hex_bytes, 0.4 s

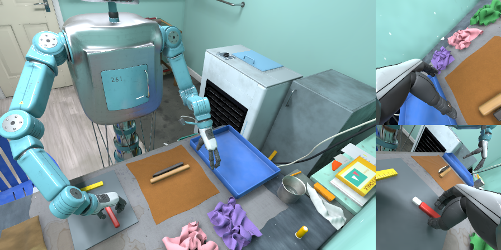R -216 780 404, 0 100 0, 79 0 62, 36, tips 15 22 124, 21 72 125, 4 72 125. L 140 686 620, 0 100 0, -53 0 85, 96, tips 15 12 123, 21 -106 124, 4 -106 125. Base. Camera 814, 6 64 77, 100 -9 0

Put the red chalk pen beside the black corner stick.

8057FD870800800800A05800800800800800800800800800800800800800800800000800800800800800800800800800800800800
